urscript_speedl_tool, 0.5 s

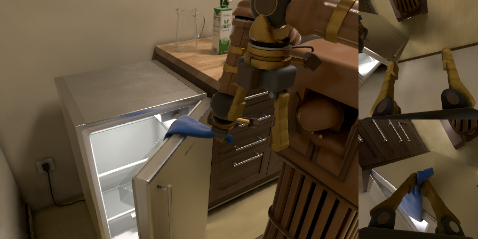R 136 487 715, 11 83 55, -40 54 -74, 4. L 137 260 410, 0 100 0, 49 0 -87, 100. Camera 1343, 0 51 86, 100 0 0

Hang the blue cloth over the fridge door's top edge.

speedl(in_tool([-0.046, 0.088, 0.144, -0.09, -0.16, 0.05]), a=5) # right
rq_move(255) # right
speedl(in_tool([0.000, 0.000, 0.000, 0.00, 0.00, 0.00]), a=5) # left
rq_move(0) # left
